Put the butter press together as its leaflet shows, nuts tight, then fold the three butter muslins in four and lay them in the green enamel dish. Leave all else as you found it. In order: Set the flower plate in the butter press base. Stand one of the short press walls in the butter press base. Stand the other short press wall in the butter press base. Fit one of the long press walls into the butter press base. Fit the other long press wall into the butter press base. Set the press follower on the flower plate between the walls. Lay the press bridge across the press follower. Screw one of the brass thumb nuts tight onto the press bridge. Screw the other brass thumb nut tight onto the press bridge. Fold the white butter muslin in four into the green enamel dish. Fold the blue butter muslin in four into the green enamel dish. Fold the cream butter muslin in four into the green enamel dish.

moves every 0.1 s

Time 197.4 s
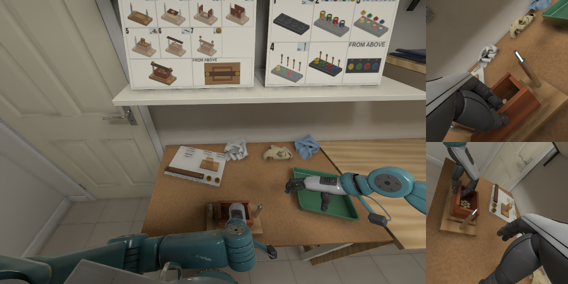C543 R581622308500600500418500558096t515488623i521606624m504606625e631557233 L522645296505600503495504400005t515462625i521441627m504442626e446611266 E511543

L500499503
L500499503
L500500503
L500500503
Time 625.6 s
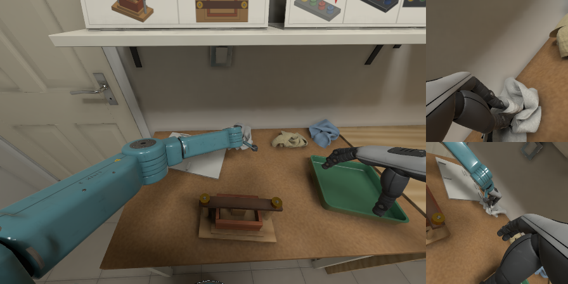C543 R577571292500600500469500595096t515488623i521605624m504607625e633546220 L531616382509594533475534409000t515463625i522449626m505450627e459566305 E511543

L501480494
L501479492
L502478491500501500500
L503479490501502499500
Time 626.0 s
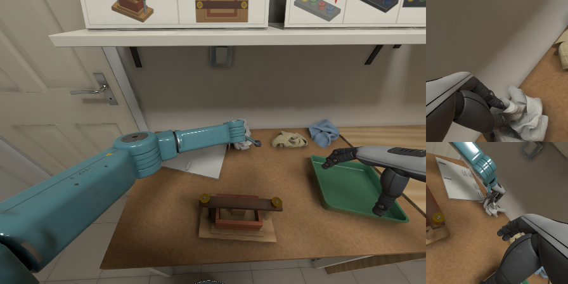C543 R577571292500600500469500595096t515488623i521605624m504607625e633546220 L531607378510594533474535410000t515463625i522449626m505450627e455563308 E511543

L504480489501502499500
L505481488502502500500
L506481487502503500500
L506481486502503499500e494491504
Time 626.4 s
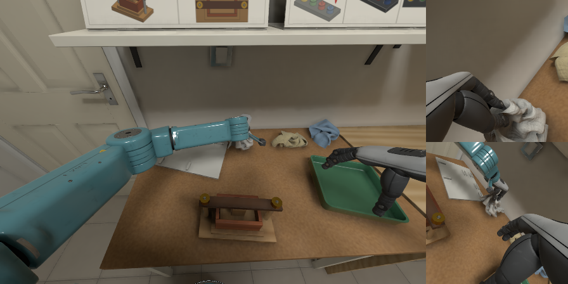C543 R577571292500600500469500595096t515488623i521605624m504607625e633546220 L534599373512593536471538412000t515463625i522449626m505450627e452561309 E511543

L506482486501503499500
L506482486501503500500
L506482486502503500500
L506482487502503499500
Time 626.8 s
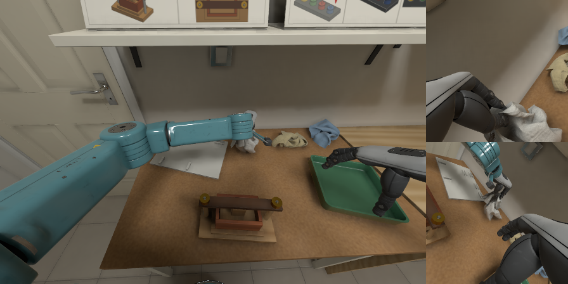C543 R577571292500600500469500595096t515488623i521605624m504607625e633546220 L536591367514592537468540414000t515463625i522449626m505450627e450557310 E511543

L506484489502502499500
L504487491501502500500
L504490492501502500500
L502493495
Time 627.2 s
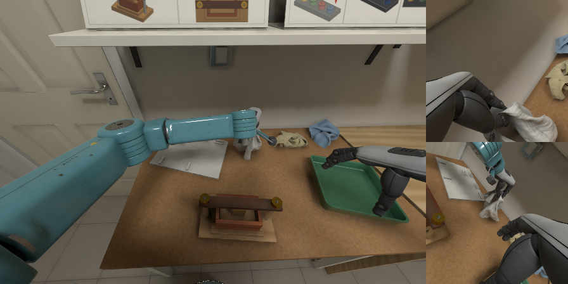C543 R577571292500600500469500595096t515488623i521605624m504607625e633546220 L538586363516591539466542416000t515463625i522449626m505450627e449556311 E511543

hold
hold
L500500500
hold
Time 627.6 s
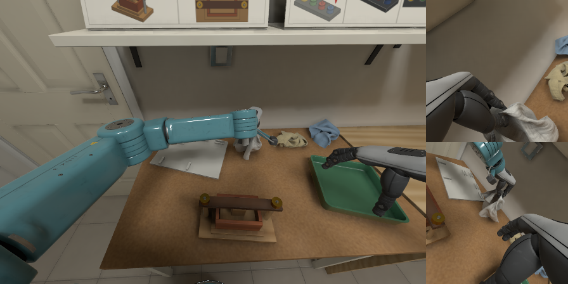C543 R577571292500600500469500595096t515488623i521605624m504607625e633546220 L538585363516591539466542416000t515463625i522449626m505450627e450555311 E511543

hold
hold
hold
hold
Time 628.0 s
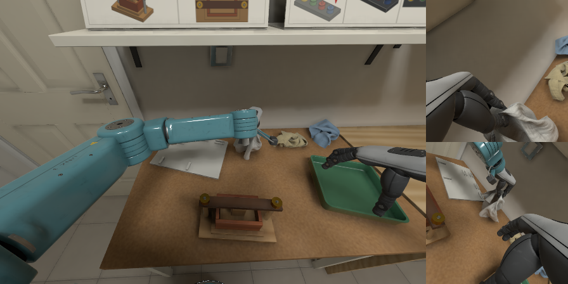C543 R577571292500600500469500595096t515488623i521605624m504607625e633546220 L538585363516591539466542416000t515463625i522449626m505450627e450555311 E511543

hold
hold
hold
hold
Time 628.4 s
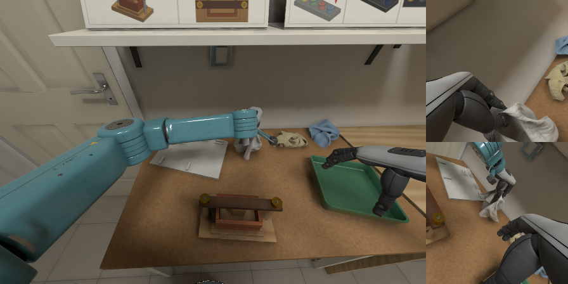C543 R577571292500600500469500595096t515488623i521605624m504607625e633546220 L538585363516591539466542416000t515463625i522449626m505450627e450555311 E511543

hold
hold
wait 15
L500497495501501499500
L500493489
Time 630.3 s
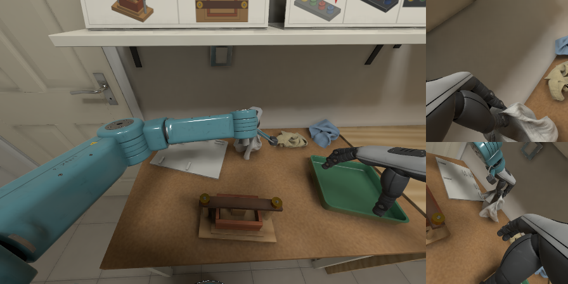C543 R577571292500600500469500595096t515488623i521605624m504607625e633546220 L538585362516591539465543416000t515463625i522449626m505450627e449555311 E511543

L500488482502501499500
L501485477502502499500e495493502
L501483473503503499500
L501481471503503499500
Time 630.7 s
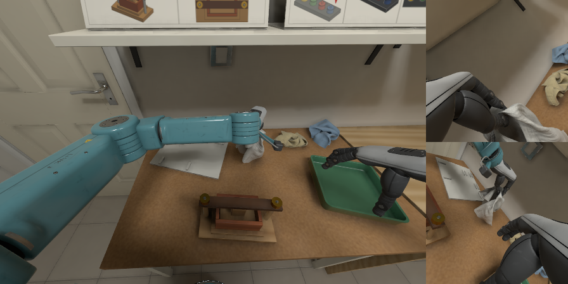C543 R577571292500600500469500595096t515488623i521605624m504607625e633546220 L539579353519589542464546419000t515463625i522449626m505450627e447553311 E511543

L501480469503502499500
L501480469503502499500
L500479470503503498500e500492501
L499478471503503498500e499490502
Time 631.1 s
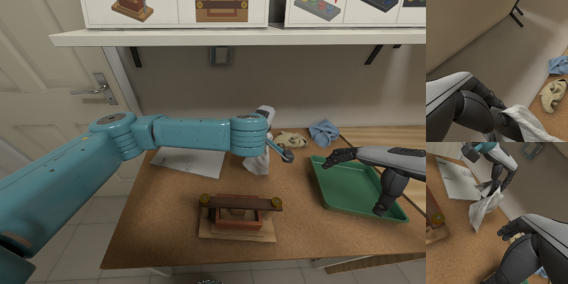C543 R577571292500600500469500595096t515488623i521605624m504607625e633546220 L539570340523586545462551423000t515463625i522449626m505450627e446551312 E511543

L497478471504504498500e499490502
L496477472504504498500e499491501
L494475475504504498500e497490501
L493475475504505498500e496489501
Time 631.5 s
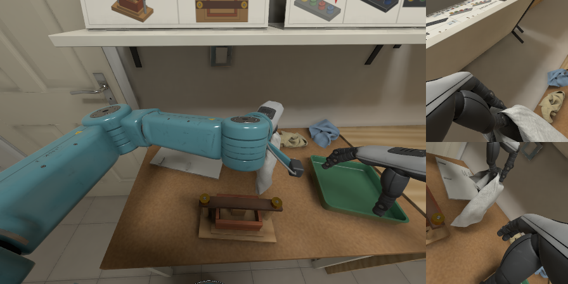C543 R577571292500600500469500595096t515488623i521605624m504607625e633546220 L538560328528582549459557428000t515463625i522449626m505450626e446547312 E511543

L492474476504505498500e495488502
L491474478504505498500e495488501
L491477481503504498500e496489501
L493481483503503498500
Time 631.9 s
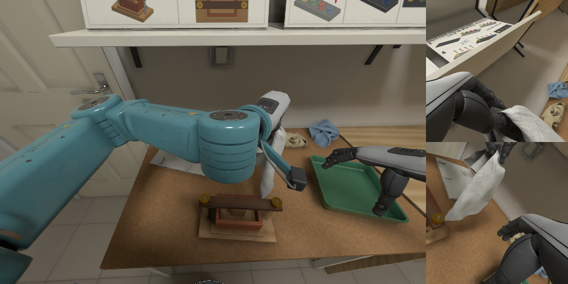C543 R577571292500600500469500595096t515488623i521605624m504607625e633546220 L534549319535579551456562435000t515463625i522449626m505450626e444542313 E511543

L495486488502503498500
L497490492502502499500
L498495496
hold
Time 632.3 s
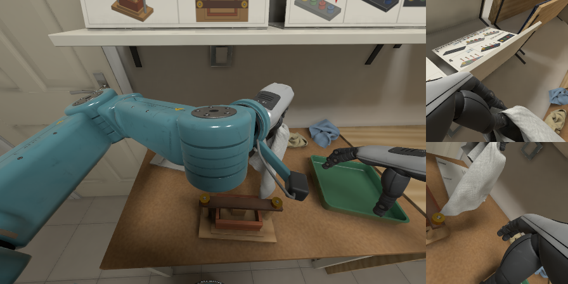C543 R577571292500600500469500595096t515488623i521605624m504607625e633546220 L533544315537576553456565438000t515463625i522449626m505450626e443540313 E511543

hold
hold
R500498500 L500498499e501503499
R500492499e499496500 L500492498e505512496
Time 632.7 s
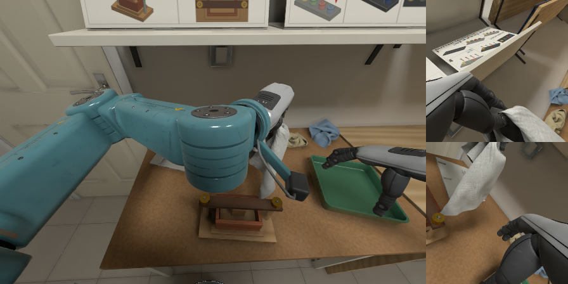C543 R577571292500600500469500595096t515488623i521605624m504607625e633546220 L533544315537576553456565438000t515463625i522449626m505450626e443541313 E511543

R500484499e498491500 L500484498e507516492
R500478499501500500500e497487501 L500477499e508513488
R500473499e497485502 L500473500501500500500e508507487
R500473499e497485504 L500473500e508502487
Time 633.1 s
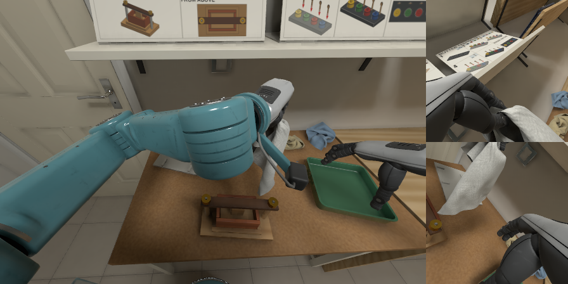C543 R578570296500600501469499595096t515488623i521605624m504607625e633549224 L533543318537576553456565438000t515463625i522449626m505450626e448554312 E511543

R500477500e497484503 L500477500e506498488
R500479501e497484502 L500479500e504496488
R500479500e497484501 L500480500e504495488
R500479500e497484501 L500480501e505496487
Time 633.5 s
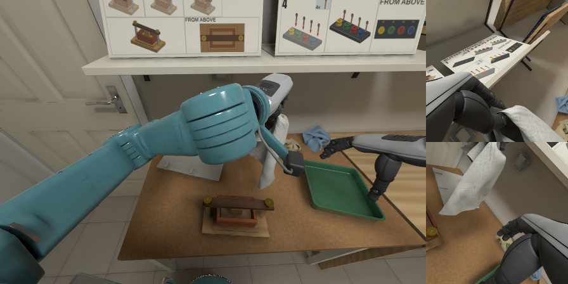C543 R578569299500600501469499595096t515488623i521605624m504607625e632551228 L534542322537576553456565438000t515463625i522449626m505450626e451561311 E511543

R500481501e497484501 L500481501e506498486
R500484501499500500500e497484500 L501483501e507500484
R500490501e497487498 L501490501e506505483
Re498495499 L500497501499500500500e506510487
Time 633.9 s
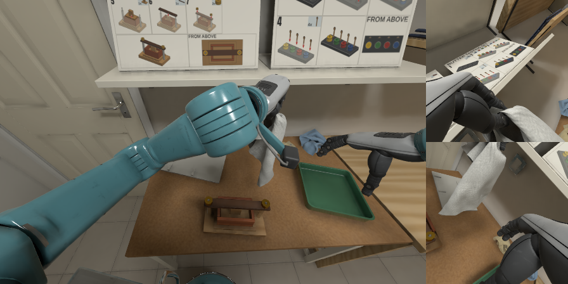C543 R579572303500600500469500595096t515488623i521605624m504607625e632554232 L535544325537576553456565438000t515463625i522449626m505450626e454570307 E511543

Le505508494
hold
hold
hold
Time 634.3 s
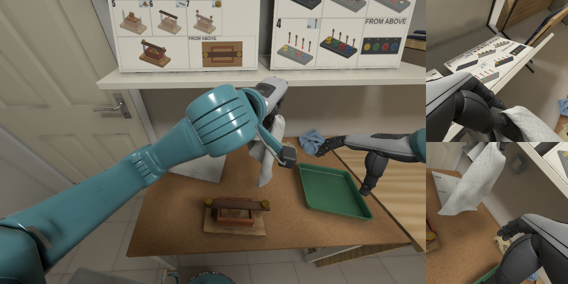C543 R579572303500600500469500595096t515488623i521605624m504607625e631555232 L535545326537577552455564437000t515463625i522449626m505450626e455573306 E511543

hold
E490500
E466500
E434500
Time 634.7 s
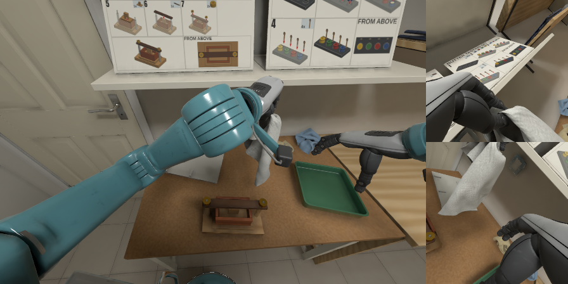C543 R575572307500600500465500594096t515488623i521605624m504607625e631555238 L530545327535577554458564436000t515463625i522449626m505450626e452573304 E508543

E402500
E376500
E360500
E357499
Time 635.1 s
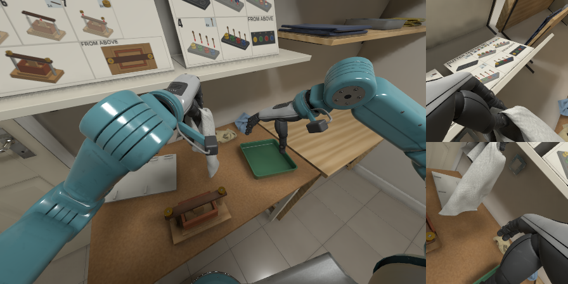C543 R530572333500600500425500566096t515488623i521605624m504607625e612555299 L481545330505577564494564424000t515463625i522449626m505450626e423573273 E480543

E365499
E386500
E416500
E451500
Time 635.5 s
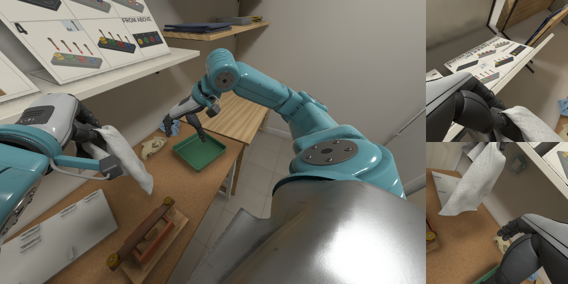C543 R473572334500600500402500519096t515488623i521605624m504607625e561555346 L432545307472577558533564431000t515463625i522449626m505450626e411573228 E449543

hold
hold
hold
hold
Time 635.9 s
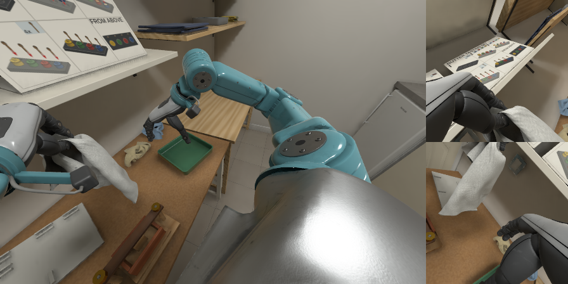C543 R465572332500600500401500511096t515488623i521605624m504607625e552555350 L426545301468577556539564434000t515463625i522449626m505450626e411573221 E445543

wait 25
B500498500
B500494501
B501489502
B501483503
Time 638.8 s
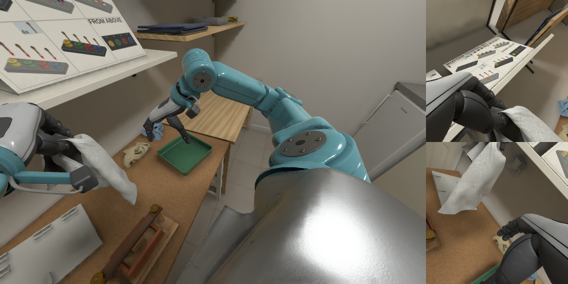C543 R465572332500600500401500511096t515488623i521605624m504607625e552555351 L426545301468577556538564434000t515463625i522449626m505450626e412573221 E445543

B502477503
B502472504
B502467505
B502463506
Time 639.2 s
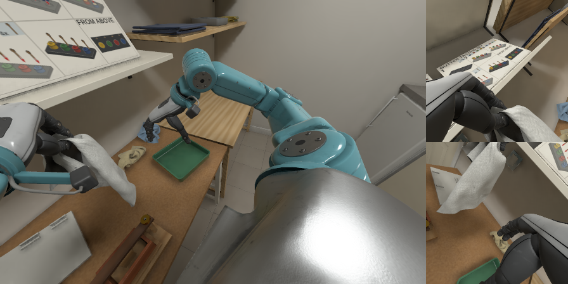C543 R465572332500600500401500511096t515488623i521605624m504607625e552555351 L426545301468577556539564434000t515463625i522449626m505450626e412573221 E445543

B503458506
B503454507
B503450507
B504446508
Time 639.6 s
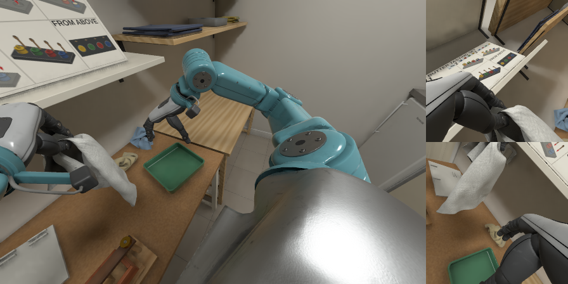C543 R465572332500600500401500511096t515488623i521605624m504607625e552555351 L426545301468577556539564434000t515463625i522449626m505450626e412573221 E445543

B504442509
B504439509
B505437509
B505435510
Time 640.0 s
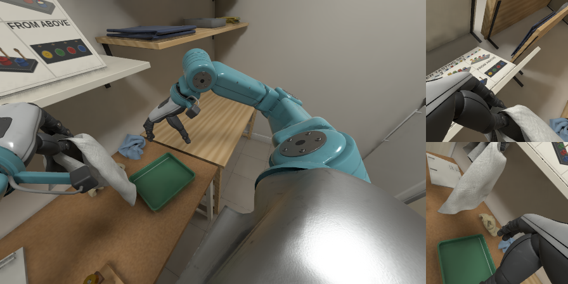C543 R465572332500600500401500511096t515488623i521605624m504607625e552555351 L426545301468577556538564434000t515463625i522449626m505450626e411573221 E445543

B505432511
B505430511
B505429510
B505429510
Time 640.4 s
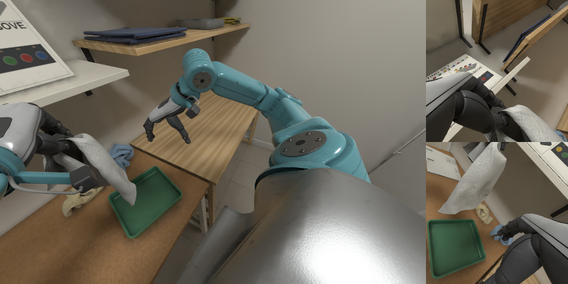C543 R465572332500600500401500511096t515488623i521605624m504607625e552555350 L426545301468577556538564434000t515463625i522449626m505450626e411573221 E445543

B505428511
B505428511
B505428511
B505429511
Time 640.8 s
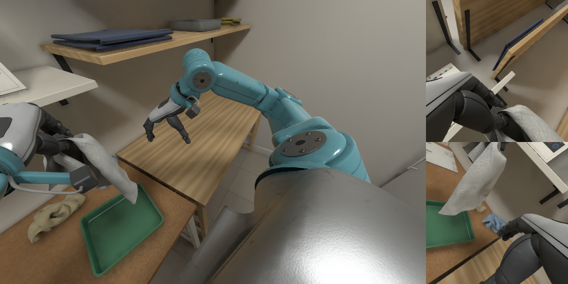C543 R465572332500600500401500511096t515488623i521605624m504607625e552555350 L426545301468577556538564434000t515463625i522449626m505450626e411573221 E445543

B505430511
R500500500 B505432510
B505434510
B505436509
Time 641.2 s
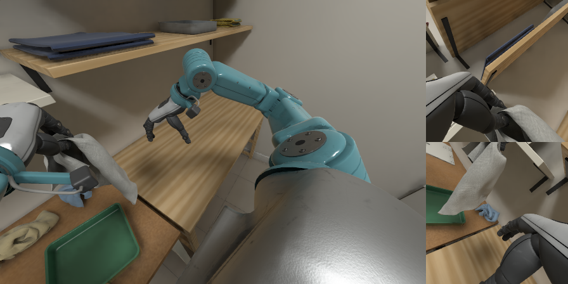C543 R465572332500600500401500511096t515488623i521605624m504607625e552555350 L426545301468577556538564434000t515463625i522449626m505450626e411573221 E445543

B504438509
B504441509
B504445509
B504449508
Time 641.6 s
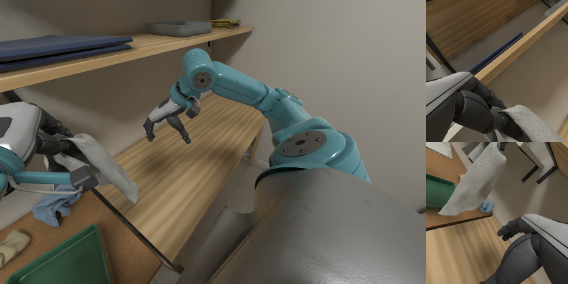C543 R465572332500600500401500511096t515488623i521605624m504607625e552555350 L426545301468577556538564434000t515463625i522449626m505450626e411573221 E445543

B503453507
B503458506
B502462505
B502467505
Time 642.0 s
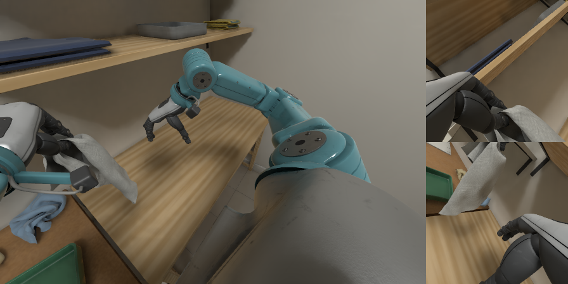C543 R465572332500600500401500511096t515488623i521605624m504607625e552555350 L426545301468577556538564434000t515463625i522449626m505450626e411573221 E445543

B502471505
B502476504
B501482502
B501488501
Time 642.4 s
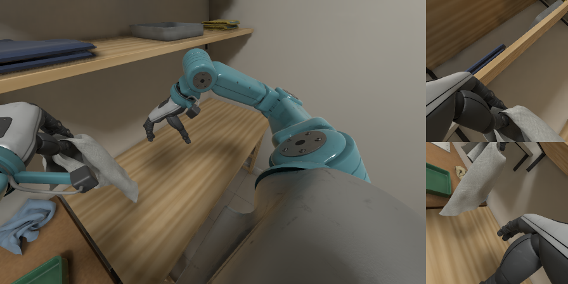C543 R465572332500600500401500511096t515488623i521605624m504607625e552555350 L426545301468577555538564434000t515463625i522449626m505450626e411573220 E445543

B500493501
hold
hold
hold
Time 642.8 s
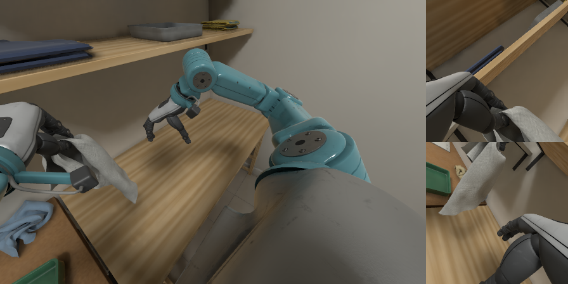C543 R465572332500600500401500511096t515488623i521605624m504607625e552555350 L426545301468577556538564434000t515463625i522449626m505450626e411573221 E445543

hold
hold
hold
E506499
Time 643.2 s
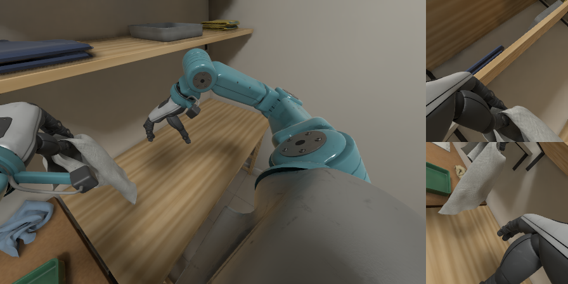C543 R465572332500600500401500511096t515488623i521605624m504607625e552555350 L426545301468577556538564434000t515463625i522449626m505450626e411573221 E445543

E526497
E558493
E590490
E613487
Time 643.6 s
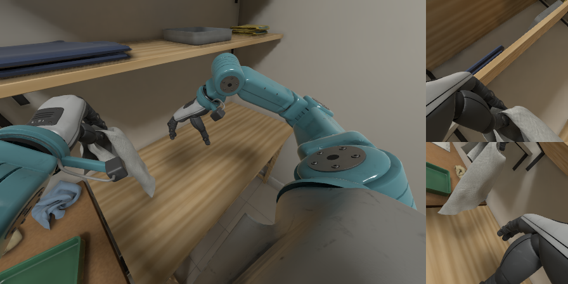C542 R487573337500600500405500531096t515488623i521605624m504607625e575555337 L442545314480577561524564427000t515463625i522449626m505450626e412573239 E457542

E619486
E608487
E581491
hold
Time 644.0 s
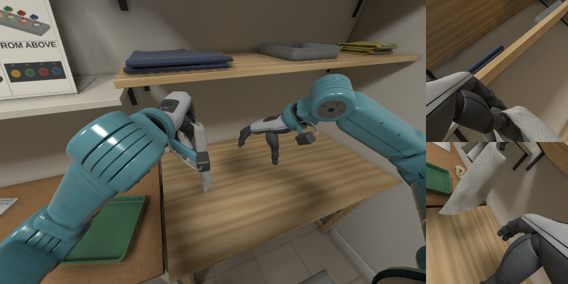C539 R537574330500600500430500571096t515488623i521605624m504607625e616556290 L488547330510577563488564424000t515463625i522449626m505450626e426574277 E484538

hold
hold
hold
hold
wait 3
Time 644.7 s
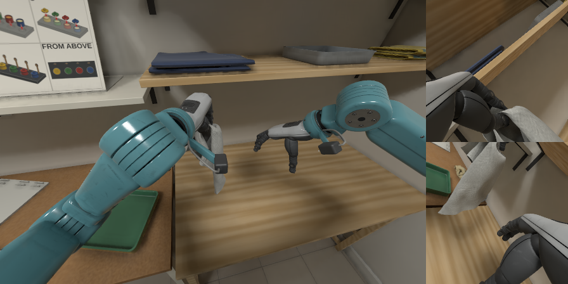C538 R545574327500600500435500576096t515488623i521605624m504607625e621556281 L495547331514577563483564425000t515463625i522449626m505450626e429575282 E488538

hold
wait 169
R499501500499502502500t500511502i500489502m500493501 L500499500500502500500e495497500
R498503501499504504500t500517502i500484502m500488501 L500499500500503500500e490495501
R497504501498506506500t500516501i500485501m500487500 L499499500500505500500e487494500
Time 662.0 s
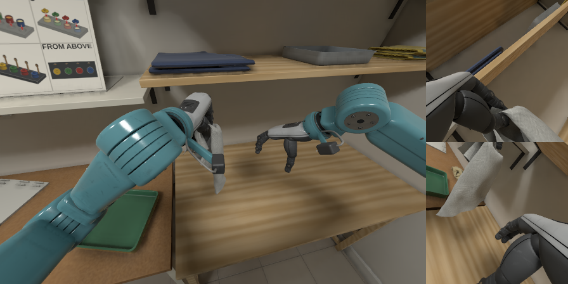C538 R544575327496600499438498579081t515500625i521593626m504598626e621556280 L495547331516577562480564426000t515463625i522449626m505450626e428573283 E488538

R496505502498508508500t500512500i500489500m500489500 L498498501500507500500e484494499
R496506502497510509500t500510500i500490500m500489500 L498497501500508500500e483494499
R496508502497511510500t500506500i500496500m500488500 L499498501500509500500e483494498
R495508502497511511500t500505500i500496500m500495500 L499498501500510500500
